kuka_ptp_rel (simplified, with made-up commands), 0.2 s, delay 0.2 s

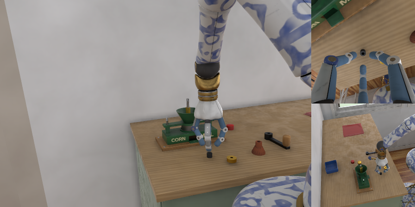R joints -44 32 -41 115 29 44 133, 464 76 48, 0 -1 -100, -84 -54 0, 36, tips 0 -26 146, 23 13 146, -23 13 147. Torso joints 578. Base. Camera -213 364 369, 96 -17 -23, -19 -98 -8

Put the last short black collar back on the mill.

PTP_REL {A1 1.75, A2 2.25, A3 2.03, A4 0.43, A5 2.25, A6 -2.52, A7 -1.86}
GRIP(28.8)
SET_thumb({thumb_x 0.0, thumb_y 3.3, thumb_z -1.5})
SET_index({index_x -4.7, index_y -2.7, index_z -1.5})
SET_middle({middle_x 5.6, middle_y -3.0, middle_z -2.0})
